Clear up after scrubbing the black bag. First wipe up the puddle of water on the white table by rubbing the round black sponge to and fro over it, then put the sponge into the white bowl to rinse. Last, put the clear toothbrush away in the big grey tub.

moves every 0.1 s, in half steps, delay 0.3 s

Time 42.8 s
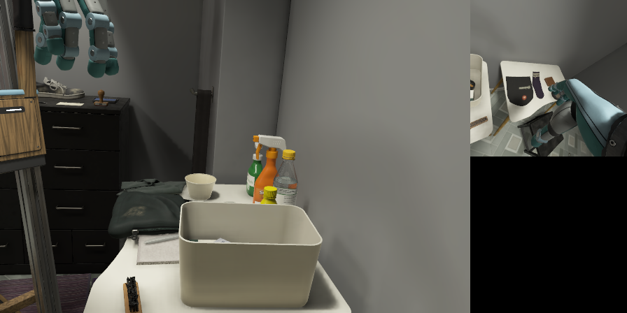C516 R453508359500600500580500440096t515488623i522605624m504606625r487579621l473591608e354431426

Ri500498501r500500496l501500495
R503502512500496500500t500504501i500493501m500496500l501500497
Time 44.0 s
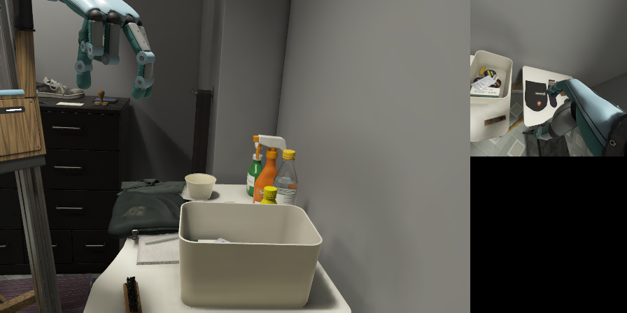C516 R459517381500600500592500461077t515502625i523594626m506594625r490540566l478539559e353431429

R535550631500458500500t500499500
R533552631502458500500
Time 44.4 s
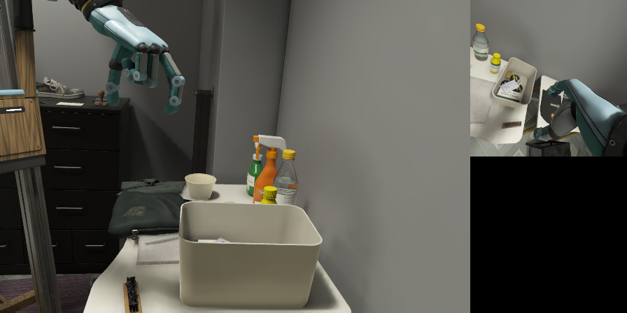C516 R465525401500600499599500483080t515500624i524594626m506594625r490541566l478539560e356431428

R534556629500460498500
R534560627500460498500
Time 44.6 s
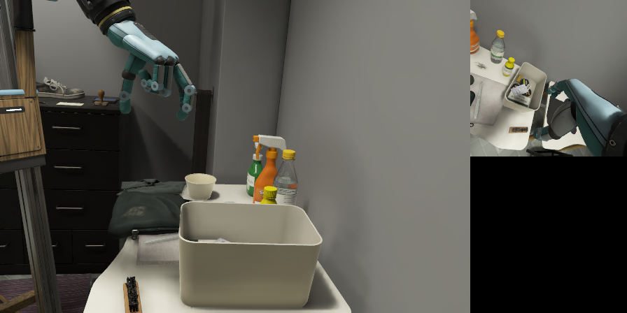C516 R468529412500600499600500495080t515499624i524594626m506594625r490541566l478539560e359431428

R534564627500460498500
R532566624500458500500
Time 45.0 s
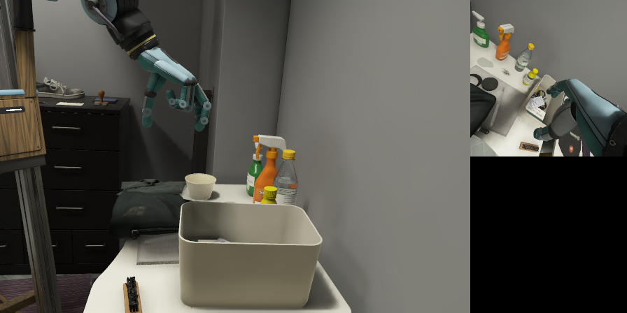C516 R473538432500600499598500518080t515499624i523594626m506594625r490541566l478539560e368432425

R531580616502458500500
R529586612500458498500
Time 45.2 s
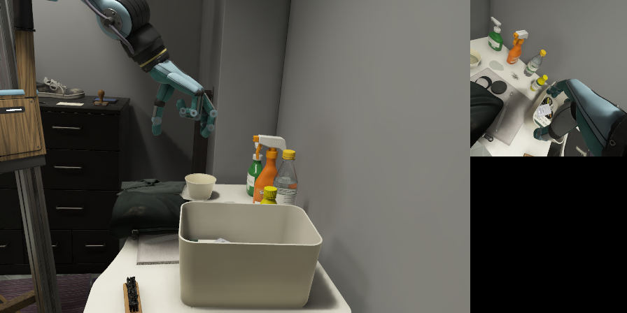C516 R476544442500600499596500529080t515499624i523594626m506594625r490541566l478539560e375434424

R528592608500458498500
R527598602500460498500
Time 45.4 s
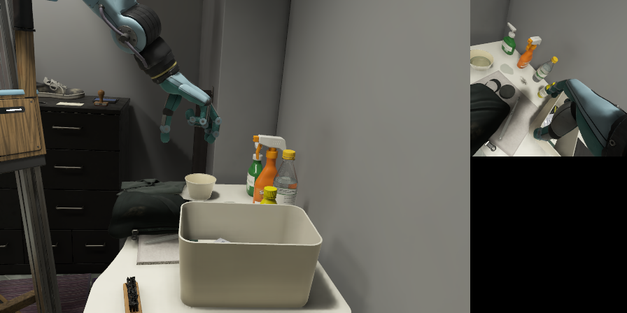C516 R479550452499600500592501540080t515499624i523594626m506594625r490541566l478539560e384437422

R525604595502460498500
R522608585502460500500
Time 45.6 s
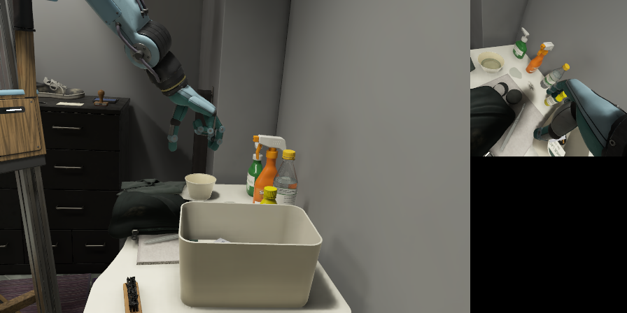C516 R481556461500600499587501550080t515499624i523594626m506594625r490541566l478539560e393440420

R518608573502462500500
R514596556500468500500
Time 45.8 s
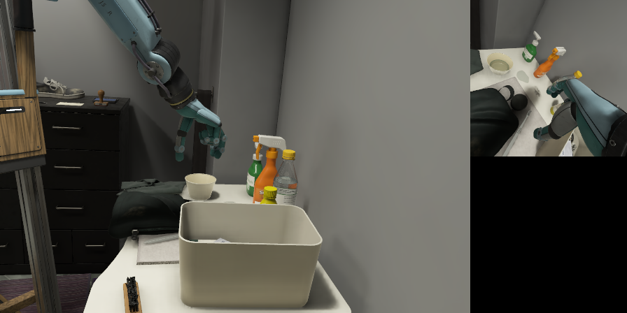C516 R483564469500600499580501560080t515499624i523594626m506594625r490541566l478539560e403446418

R509578541500474498500
R505552527500482498500
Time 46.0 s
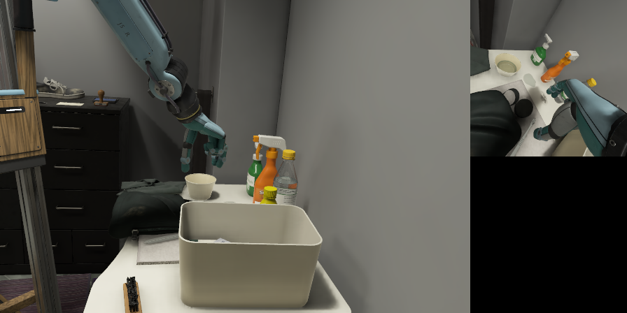C516 R485573476500600500573500568080t515499624i523594626m506594625r490541566l478539560e413453417

R500528514
hold
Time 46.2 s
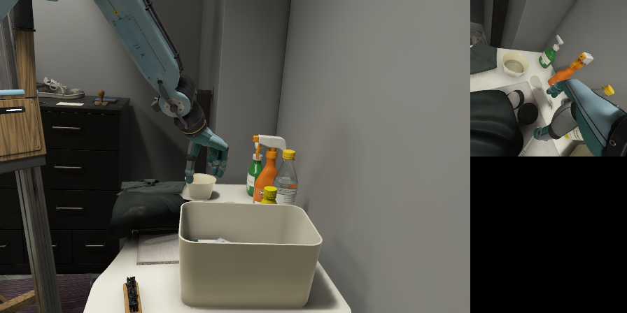C516 R487581482500600500566501575080t515499624i523594626m506594625r490541566l478539560e422460416

hold
hold
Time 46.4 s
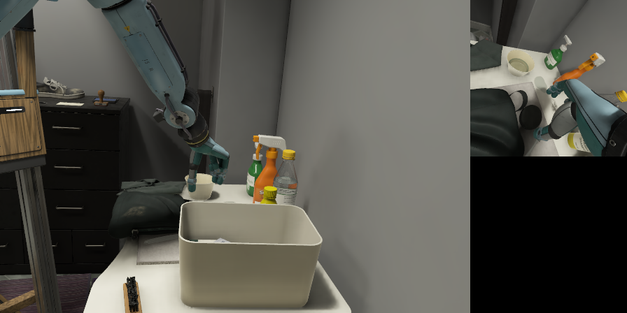C516 R487586484500600500562500578080t515499624i523594626m506594625r490541566l478539560e427465416

hold
hold
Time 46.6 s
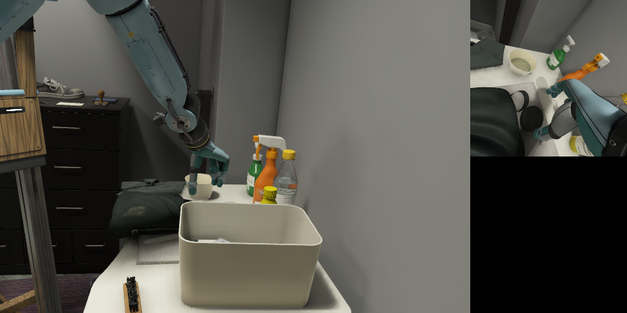C516 R487588485500600500560500580080t515499624i523594626m506594625r490541566l478539560e428466415

hold
R498496500
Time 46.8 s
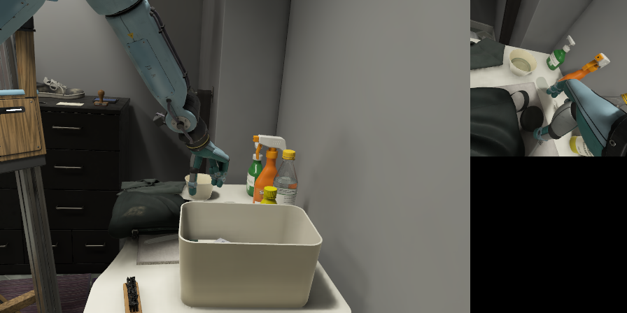C516 R487588485500600500560500580080t515499624i523594626m506594625r490541566l478539560e428467415

hold
hold
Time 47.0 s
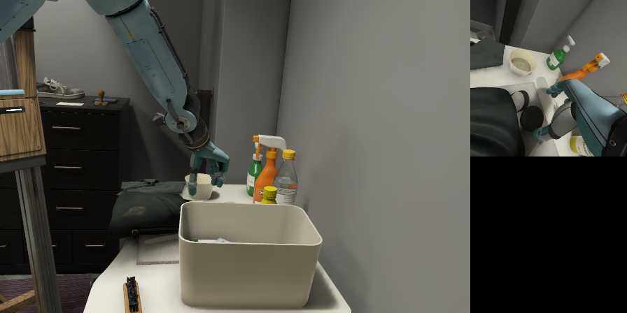C516 R487588485500600500560500580080t515499624i523594626m506594625r490541566l478539560e428467415

hold
R498500500
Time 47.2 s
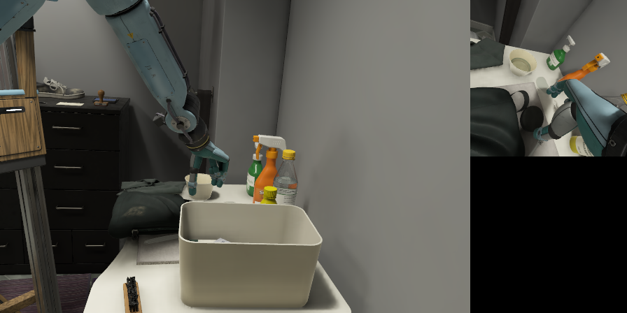C516 R487588485500600500560500580080t515499624i523594626m506594625r490541566l478539560e428467415

R498512496
R497530492
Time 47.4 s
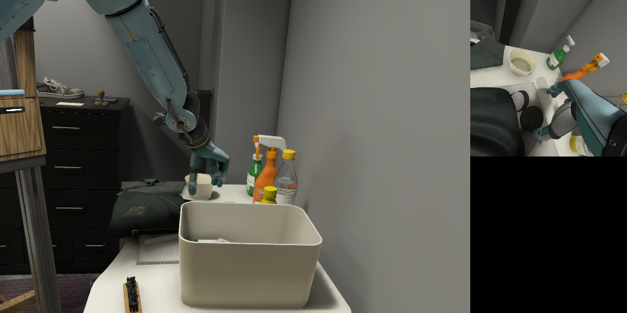C516 R487588485500600500560500580080t515499624i523594626m506594625r490541566l478539560e428466415

R497552488
R499564488
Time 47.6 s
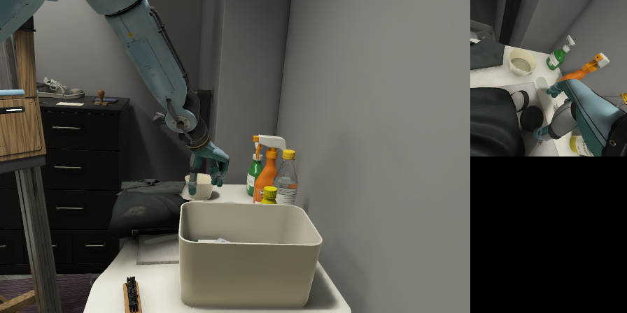C516 R487588485500600500560500580080t515499624i523594626m506594625r490541566l478539560e428466415

R499566492
R498558496
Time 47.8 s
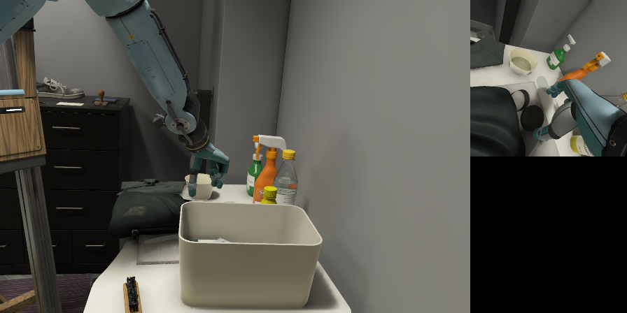C516 R487590484500600500560500580080t515499624i523594626m506594625r490541566l478539560e429468415

R498548500
R498538500
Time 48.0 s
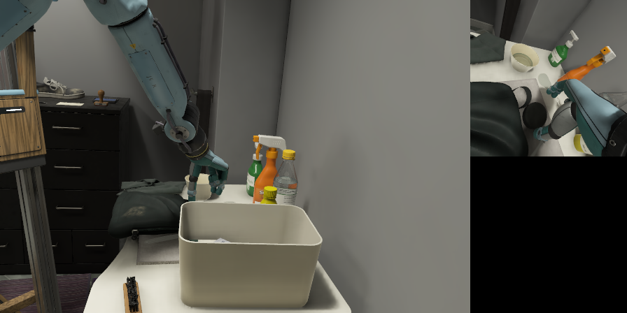C516 R487595483500600500560500580080t515499624i523594626m506594625r490541566l478539560e431471413

R498524502
hold
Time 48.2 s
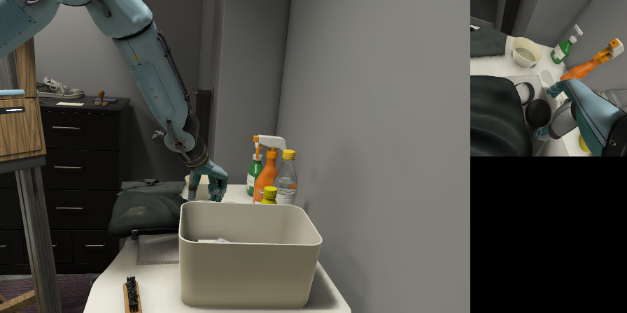C516 R487600483500600500560500580080t515499624i523594626m506594625r490541566l478539560e434475412

hold
Rt500502500m500498500
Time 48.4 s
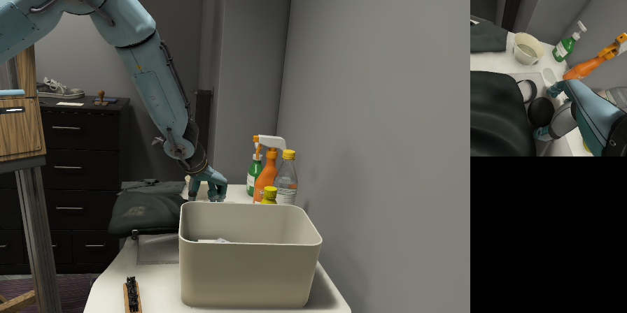C516 R487604483500600500560500580080t515499624i523594626m506594625r490541566l478539560e436478412

Rt500506500i500496500m500495500
Rt500509500i500493500m500491500
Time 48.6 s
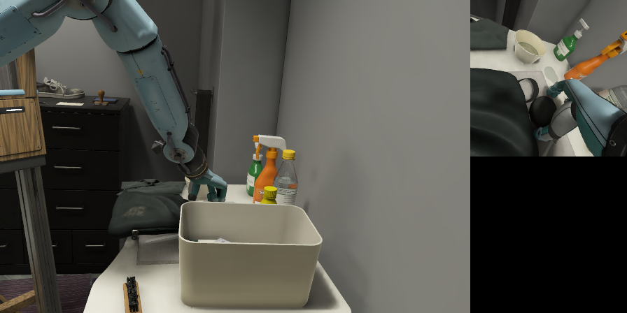C516 R487605483500600500560500580080t515499624i523594626m506594625r490541566l478539560e437479412

Rt500511500i500490500m500490500
Rt500512500i500490500m500489500
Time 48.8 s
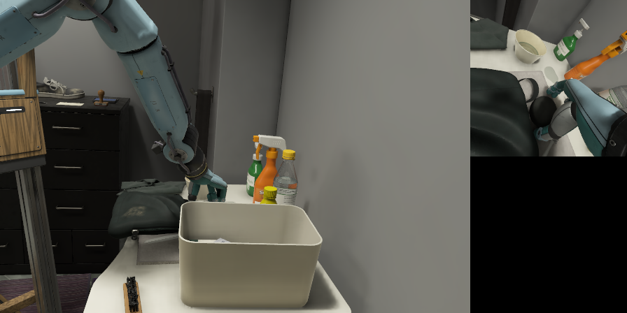C516 R487605483500600500560500580080t515500624i523594626m506594625r490541566l478539560e437479412

Rt500504500i500489500m500495500
Rt500504500i500496500m500495500
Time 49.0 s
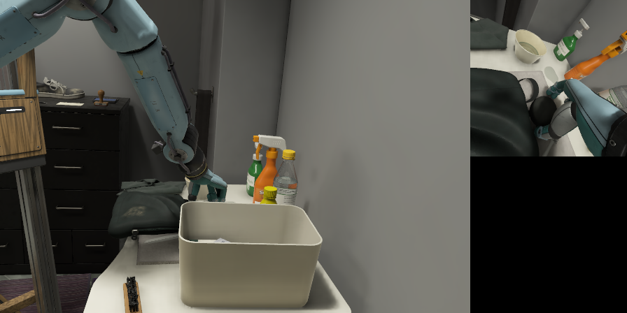C516 R487605483500600500560500580071t515504624i523591626m506590625r490541566l478539560e437479412

Rt500503500i500496500m500495500
Ri500497500
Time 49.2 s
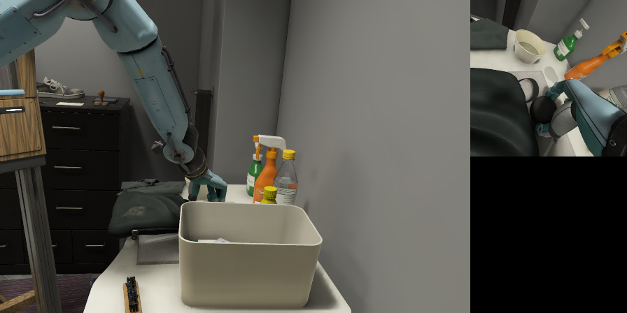C516 R487605483500600500560500580059t515510624i523585626m506584625r490541566l478539560e437479412

Rt500504500
Rt500503500i500498500
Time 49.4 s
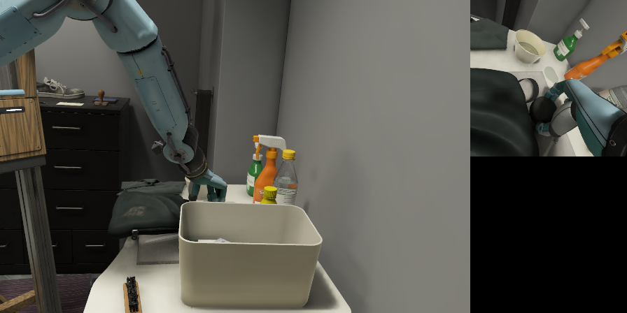C516 R487605483500600500560500580055t515511624i524581626m506582625r490541566l478539560e437479412

Rt500510499i500495499m500495499r500500498l501500498
Rt501517498i499492499m500492498r500500497
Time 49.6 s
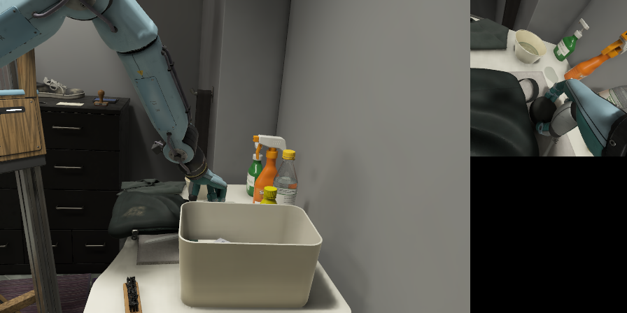C516 R487605483500600500560500580053t515512624i524580626m506579626r490541566l478539560e437479412

Rt501519497i499491498m500490497l501500497
Rt501515498i499492499m500491498r500500497
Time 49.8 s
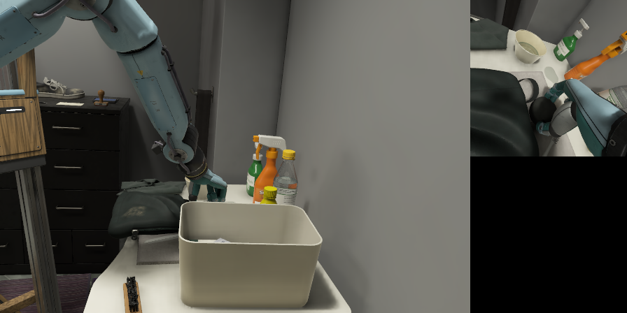C516 R487605483500600500560500580052t515512624i524579626m506579626r490541566l478539560e437479412

Rt500508499m500494499r500500497l501500497
Rt500503500i500496500m500496500
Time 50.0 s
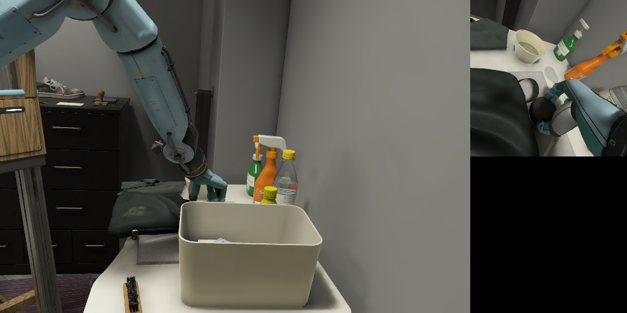C516 R487605483500600500560500580045t515517624i524577625m506576625r490541564l479539558e437479412

Rt500501500i501498500r500500497l500500498
Rt500501500m500498500l500501498
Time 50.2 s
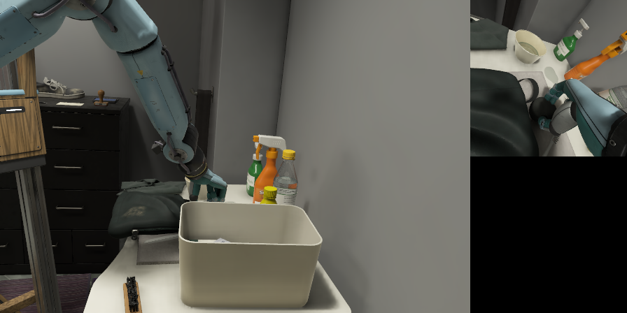C516 R487605483500600500560500580035t515523623i523573625m506572624r490540563l479539557e437479412

Rt500501500m500498500r500501499
Ri500499500l500501500
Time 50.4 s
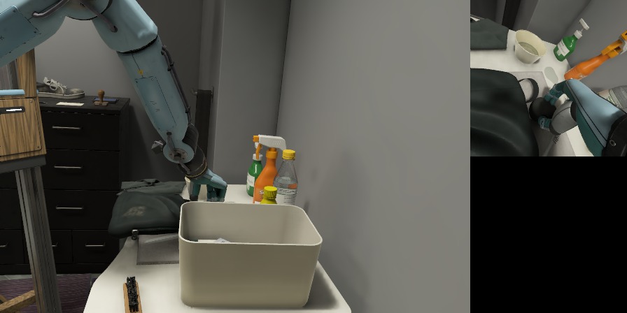C516 R487605483500600500560500580033t515523624i523572625m506571624r490540561l479539556e437479412

Rt500502500m500498500r500501502l500500502
Rt500502500m500498500r500500503l500499503
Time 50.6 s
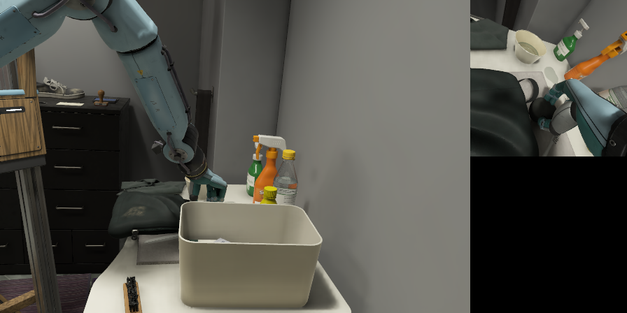C516 R487605483500600500560500580036t515521624i524573625m506572625r490540560l479540554e437479412

R500488500500504500500
R502470502502510498500t500502500m500498500r500499502l500499502
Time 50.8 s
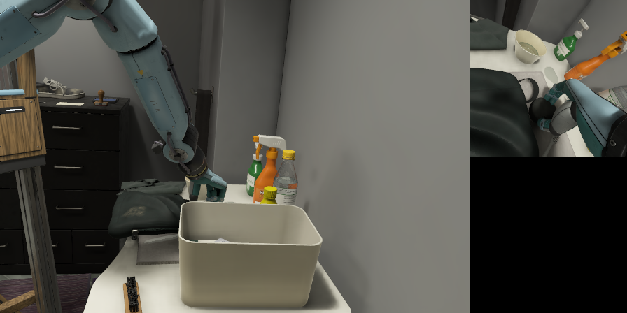C516 R487605483500600500560500580038t515519624i524573625m506572625r490541559l479540554e437479412

R512450515502518496500r500500502
R530434534505526494500l500500501
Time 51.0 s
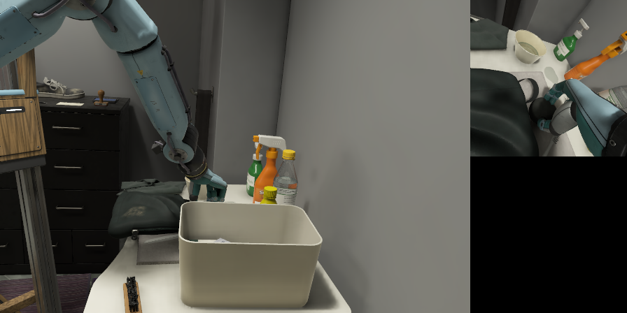C516 R487605483500600500560500580040t515518625i524573625m506572625r490541561l479540555e437479412

R550440558505534494500i500499500
R570456578507538493500l501500501
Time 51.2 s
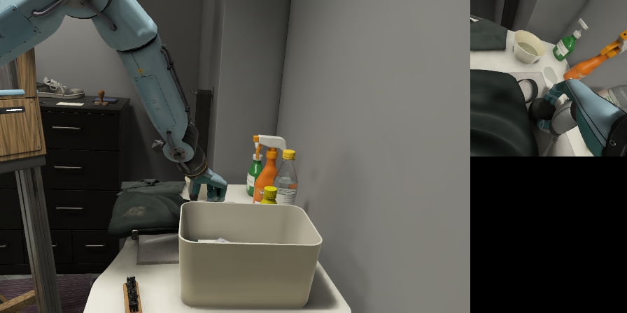C516 R487604483500600500561500579040t515518625i524573625m506573626r490541562l479539557e436478412

R578484589507538493500r500500501e511506616
R580512592505534493500
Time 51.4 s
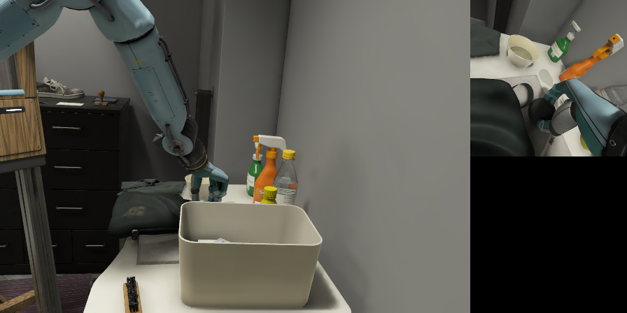C516 R489600485502600501566498575041t514517625i524573625m506572626r490541564l478539557e434475415

R566538574505526494500
R541558549
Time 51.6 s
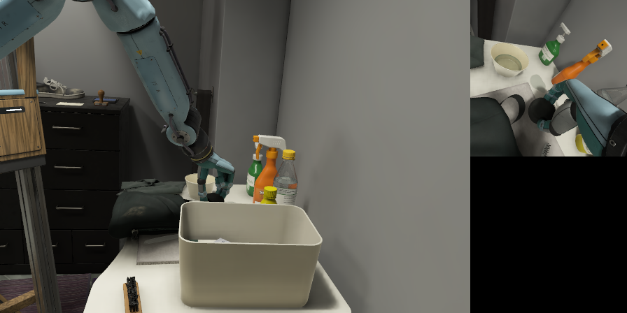C516 R494595490503600503573496568041t514517625i524574625m506573626r490541564l478539558e433472423

R518564520
R503558506
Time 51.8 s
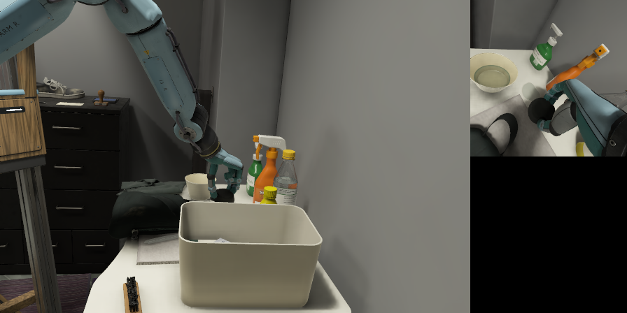C516 R501595498505600504580493560041t514517625i524574625m506573626r491541564l479539558e435473432

R500540502
R498522500
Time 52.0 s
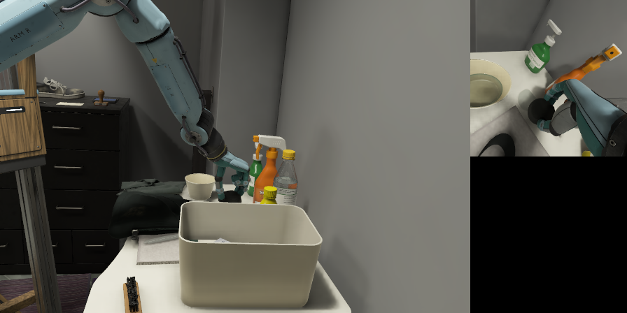C516 R506599503506600505583492555041t514517625i524574625m506573626r491541565l479539558e437478438

R498510500
hold
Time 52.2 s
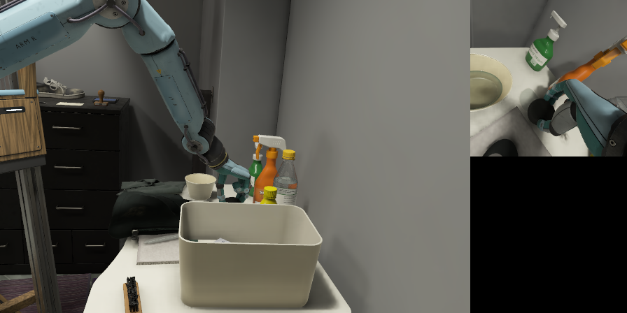C516 R506605504507600505583492555041t514517625i524574625m506573626r491541565l479539558e440482439

hold
hold
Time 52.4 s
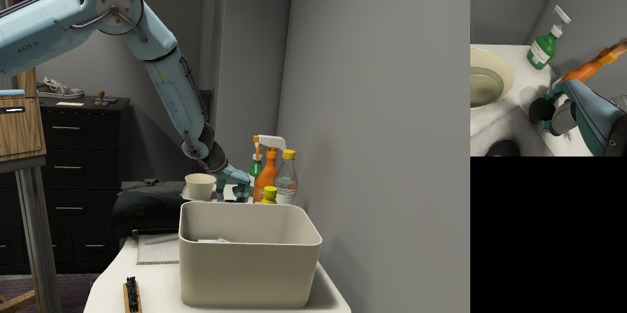C516 R506607504507600505583491555042t514516625i524574625m506573626r491541565l479539558e441484439

R498500518
R500500538
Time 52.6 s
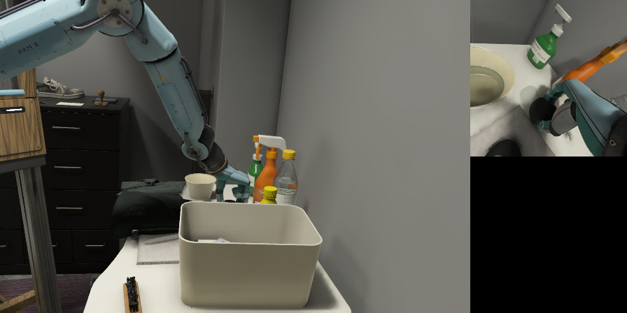C516 R506608504507600505583491555042t514516625i524574625m506573626r491541565l479539558e442485438

R500498570
R502498591
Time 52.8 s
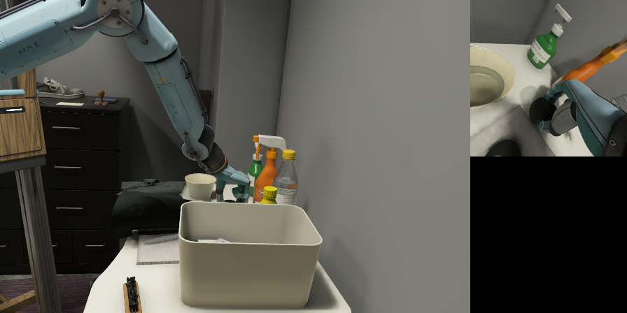C516 R506608504507600505583491555042t514516625i524574625m506573626r491541565l479539558e442485438

R499498593
R500498574
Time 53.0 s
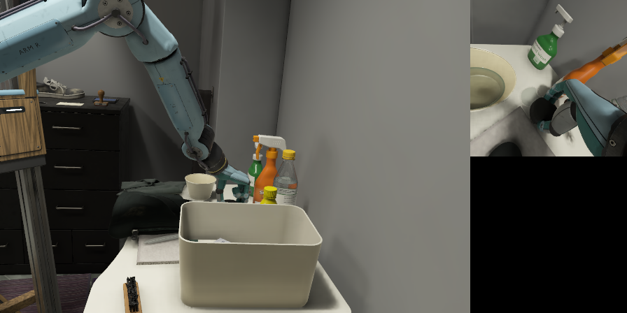C516 R506608506507600505583491555043t514516625i524574625m506573626r491541565l479539558e442485440

R499498530
R498498486
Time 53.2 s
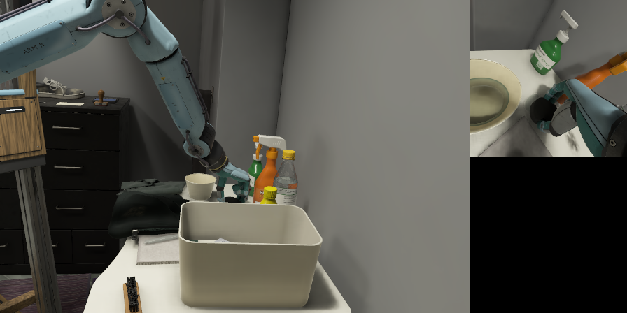C516 R507608512507600505583492555043t514516625i524574625m506573626r491541565l479539558e441485447

R495498441
R494498413
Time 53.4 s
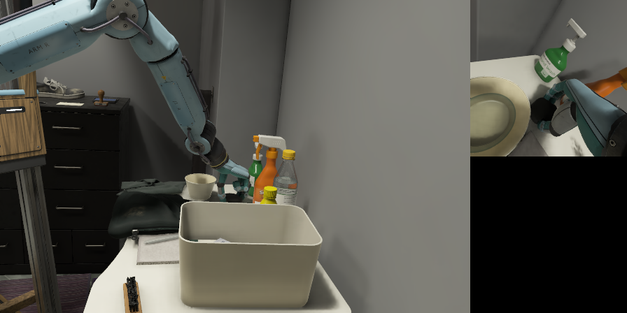C516 R507608519507600505583492555043t514516625i524574625m506573626r491541565l479539558e439486454

R494498409
R494498425
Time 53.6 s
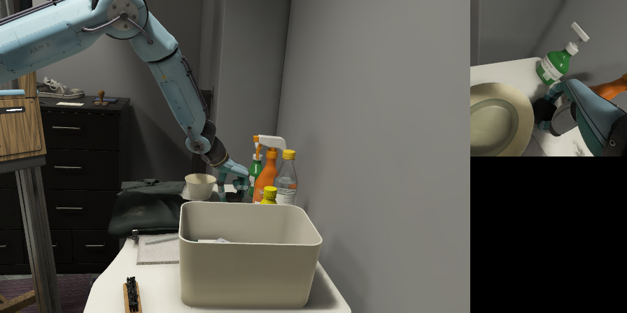C516 R507608520507600505583492555043t514516625i524574625m506573626r491541565l479539558e439486455

R495498469
R496500514e501504506
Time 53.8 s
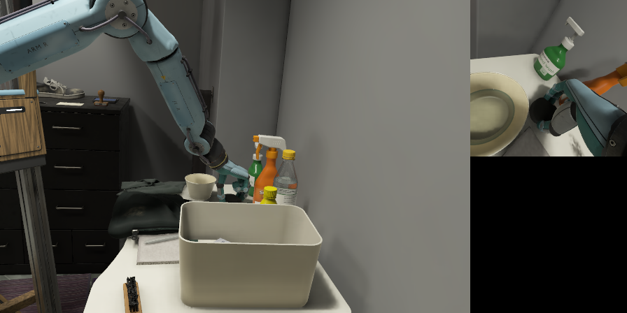C516 R506608514507600505583492555043t515516625i524574625m506573626r491541565l479539558e440485449

R499500560
R500500587
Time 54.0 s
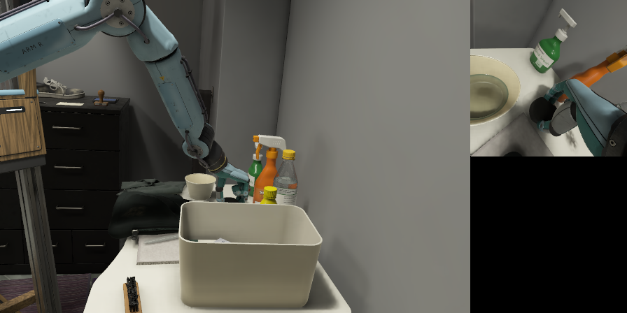C516 R506608507507600505583491555043t515516625i524574625m506573626r491541565l479539558e441485442

R500498591
R498498574
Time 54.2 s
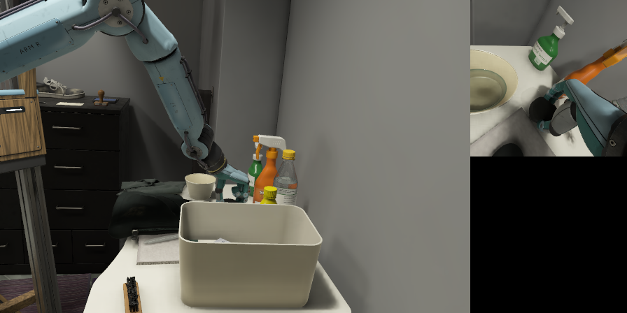C516 R506608506507600505583491555043t514516625i524574625m506573626r491541565l479539558e441485441

R496498532
R495498487
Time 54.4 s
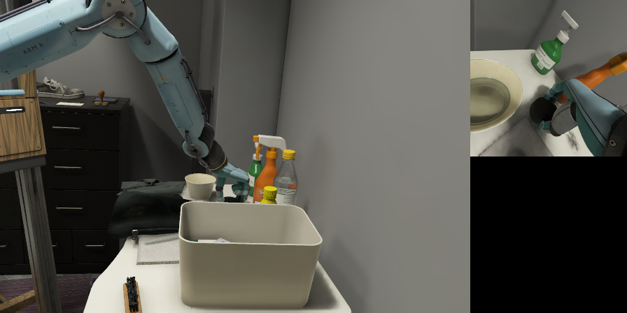C516 R506608512507600505583492555043t514516625i524574625m506573626r491541565l479539558e441485446

R497498441
R494498413
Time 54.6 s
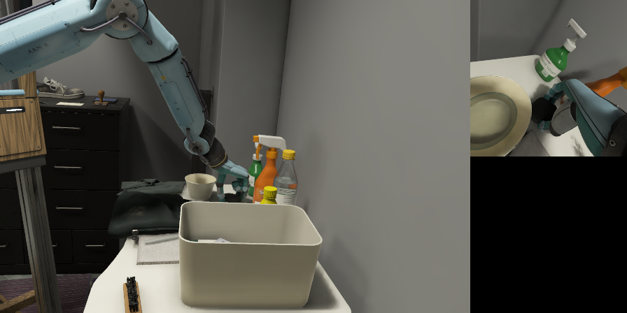C516 R506608519507600505583492555043t514516625i524574625m506573626r491541565l479539558e440486453

R494498409
R494498427
